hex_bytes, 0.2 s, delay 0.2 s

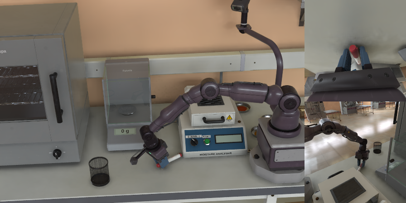R 1 1083 1467, 30 93 22, -58 0 81, 27. Camera 1104, -2 48 88, 100 4 0

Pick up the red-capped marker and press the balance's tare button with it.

8018077D4800800800FFF
